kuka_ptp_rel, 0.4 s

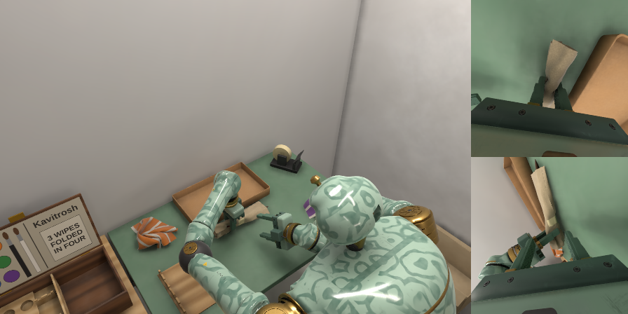R joints 73 25 -87 135 36 -120 46, 493 -24 84, 89 21 -41, -44 15 -88, 60. L joints 95 10 -79 69 116 -115 10, 599 38 34, 0 -1 -100, 100 7 0, 19. Torso joints 201. Base. Camera -163 510 1087, 64 -43 -64, -58 -81 -4

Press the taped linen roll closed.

L: PTP_REL {A1 -1.00, A2 0.21, A3 -0.26, A4 0.74, A5 -1.17, A6 0.92, A7 0.03}
L: GRIP(16.8)
